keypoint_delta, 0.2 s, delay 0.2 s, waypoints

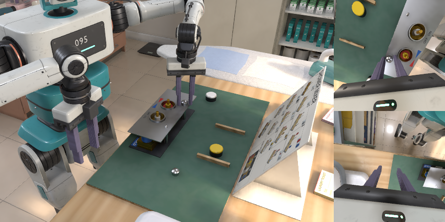R -209 589 658, 0 100 0, 44 0 90, 56. L 66 667 1014, 0 100 0, -100 0 -6, 31. Base. Camera 762, 0 57 82, 100 0 0

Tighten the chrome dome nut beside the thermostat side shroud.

R500500500 L500499500515500467484500534 B500500499
